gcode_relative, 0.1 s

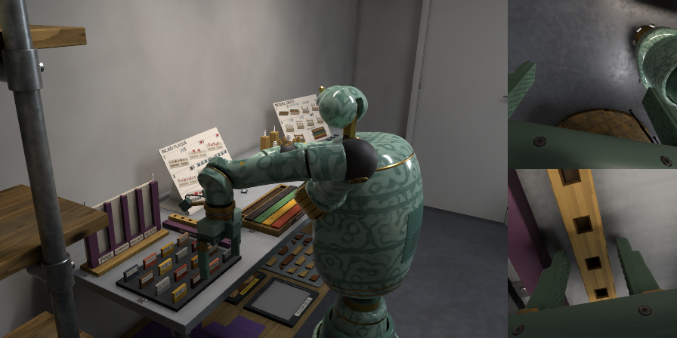R 546 57 22, 0 0 -100, 3 -100 0, 48. L 175 564 275, 0 1 -100, 0 -100 -1, 110. Base. Camera -361 1289 839, 49 -80 -35, -85 -53 0

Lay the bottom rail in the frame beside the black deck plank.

T1 G91 G1 X-0.7 Y-0.3 Z0.2 A0.0 B0.0 C0.0 S19.3
